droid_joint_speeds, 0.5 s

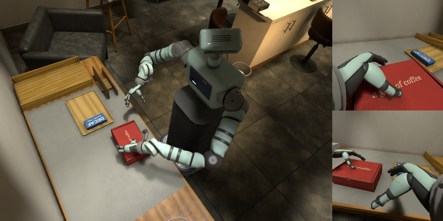R joints 21 48 -14 141 62 -89 108, 434 -155 142, 15 63 -77, 97 -24 0, 81, tips 13 -10 103, 18 89 104, 4 90 105. L joints 60 41 -54 87 74 -41 77, 593 17 83, -10 -74 -67, -100 7 7, 81, tips 11 6 103, 18 -89 104, 3 -89 105. Torso joints 220. Base. Camera 820 569 1210, -39 -45 -81, -83 56 9

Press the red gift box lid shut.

[0.00, 0.00, 0.00, 0.01, 0.00, 0.00, 0.00, 0.01, 0.000, 0.000, 0.000, 0.000, 0.000, 0.000, 0.000, 0.000, 0.000, -0.03, 0.56, 0.16, 0.65, -0.15, -0.36, 0.69, 0.01, 0.007, 0.011, 0.001, 0.000, 0.000, 0.000, 0.000, 0.000, 0.000, 0.000, 0.000, 0.000, 0.000]
